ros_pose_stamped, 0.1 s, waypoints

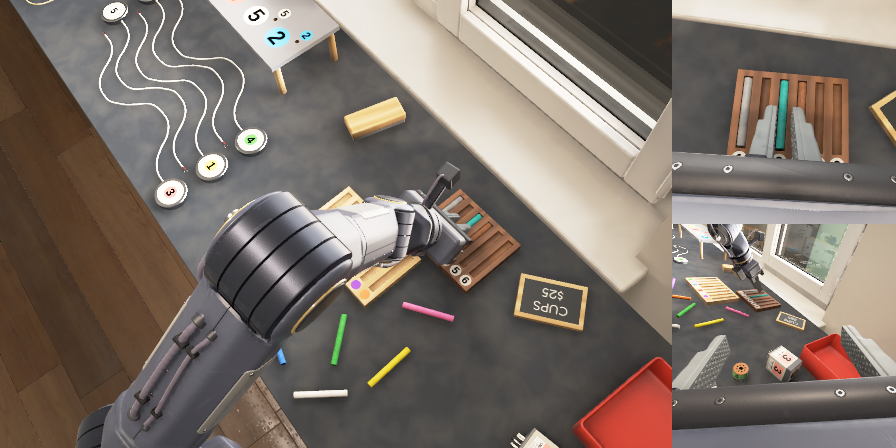R 382 -94 208, 53 83 -18, 82 -46 34, 110. L 573 357 54, 60 13 -79, 21 -98 0, 14. Camera 305 15 931, 11 44 -89, 89 -44 -11
right_pose: {position: {x: 0.3817, y: -0.0941, z: 0.2078}, orientation: {x: -0.598, y: -0.481, z: -0.608, w: 0.203}}
right_gripper: {position: 0.1100}
left_pose: {position: {x: 0.5729, y: 0.3574, z: 0.0542}, orientation: {x: -0.940, y: -0.102, z: -0.325, w: 0.033}}
left_gripper: {position: 0.0135}

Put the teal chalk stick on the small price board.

right_pose: {position: {x: 0.3810, y: -0.0938, z: 0.2078}, orientation: {x: -0.598, y: -0.481, z: -0.609, w: 0.203}}
left_pose: {position: {x: 0.5882, y: 0.3608, z: 0.0302}, orientation: {x: -0.939, y: -0.101, z: -0.327, w: 0.034}}
left_gripper: {position: 0.0128}
